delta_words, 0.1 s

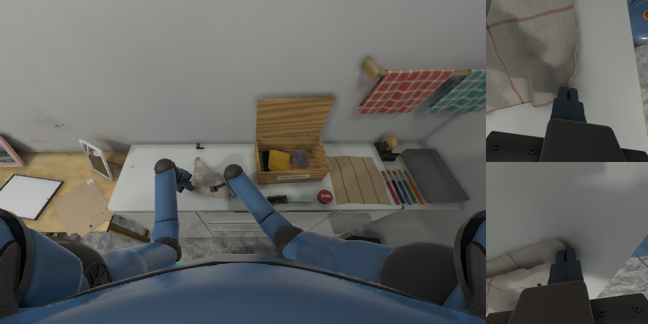R -52 861 358, -7 100 5, 53 8 -84, 2. L -262 846 377, 19 98 6, -45 14 -88, 2. Base. Head 0 58. Camera 882, 0 85 53, 100 0 0

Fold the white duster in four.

R right 2 up 21 away 2 tipaway 2 cw 5 tipleft 4 open 1 L right 1 up 17 near 1 tipaway 1 ccw 4 tipright 2 open 2 B500500500
